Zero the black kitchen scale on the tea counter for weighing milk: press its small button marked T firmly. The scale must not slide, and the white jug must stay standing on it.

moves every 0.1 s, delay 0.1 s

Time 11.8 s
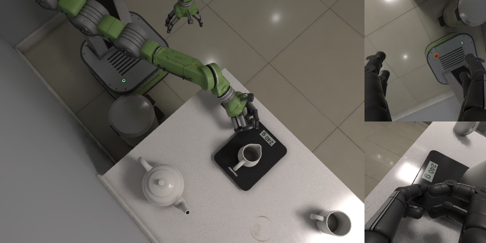C576 R560800321567553448457470415000t500501647i518511608m482511609r482489609e450772392 L495841447494599491403492476126t518574647i518426647m482426647r482574647e448809503

R498509500t500499500
R498510500
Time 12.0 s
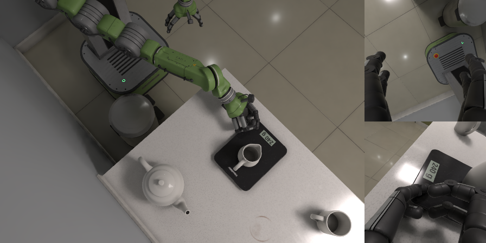C576 R560801321567552448457470415000t501502647i518511608m482511609r482489609e450773392 L495841447494599491403492476126t518574647i518426647m482426647r482574647e448809503

R498512500500500501500
R498512499t498496501
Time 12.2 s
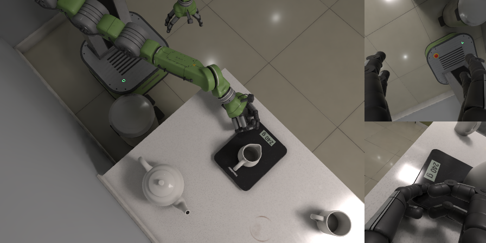C576 R560801322568552448457469415000t502504645i518511608m482511609r482489609e451773392 L495841447494599491403492476126t518574647i518426647m482426647r482574647e448809503

hold
Rt497493502
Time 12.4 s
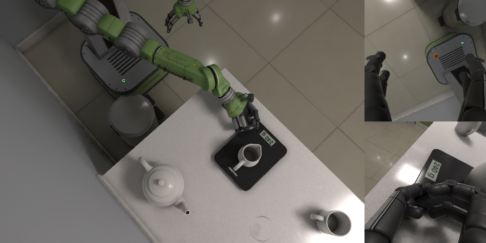C576 R560801322568552447458469415000t502504645i518511608m482511609r482489609e451773392 L495841447494599491403492476126t518574647i518426647m482426647r482574647e448809503

Rt496493502
Rt496492502
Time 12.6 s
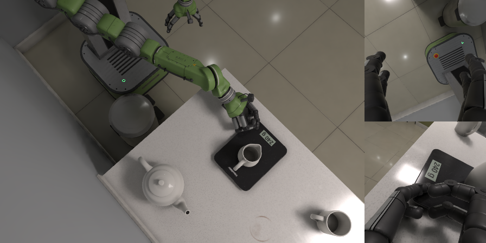C576 R560801322568551447458469415000t502504645i518511608m482511609r482489609e451773392 L495841447494599491403492476126t518574647i518426647m482426647r482574647e449809503

R497505498t496492502
R497494499t496494502
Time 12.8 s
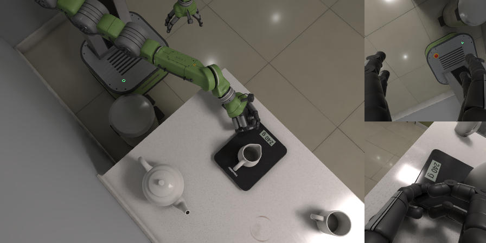C576 R560801322568551447457469415000t502503645i518511608m482511609r482489609e451773392 L495841447494599491403492476126t518574647i518426647m482426647r482574647e449809503

R495479500t495493502
R493462503t496495502
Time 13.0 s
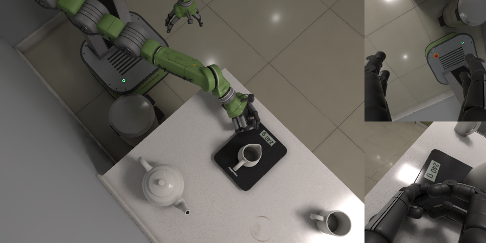C576 R560800321567553448458469415000t499502646i518511608m482511609r482489609e450772392 L495841447494599491403492476126t518574647i518426647m482426647r482574647e448809503

R488450508t500495502
R483448513t501498501
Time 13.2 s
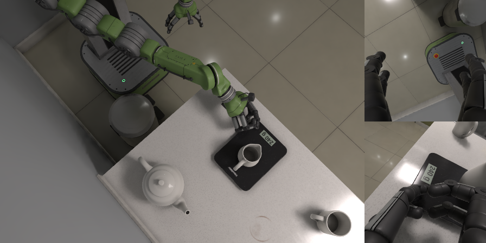C576 R558792322567553448458469415000t499500647i518511608m482511609r482489609e450771393 L495841447494599491403492476126t518574647i518426647m482426647r482574647e448809503

R481453515
R481461514t501500500
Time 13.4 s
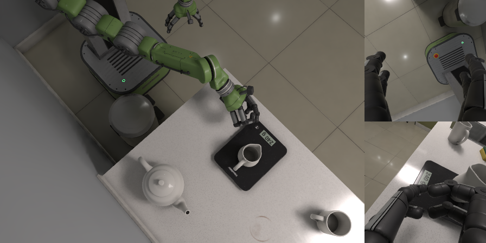C576 R555781325567553448458469415000t499498648i518511608m482511609r482489609e448772394 L495841447494599491403492476126t518574647i518426647m482426647r482574647e448809503

R484471512t501501499
R488480508t501502499
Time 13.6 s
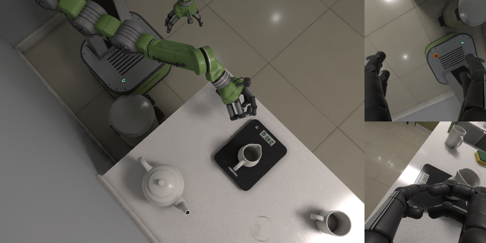C576 R551774328567552448458469415000t500498647i518511608m482511609r482489609e447772395 L495841447494599491403492476126t518574647i518426647m482426647r482574647e448809503

R493488505
R496495502t500501500
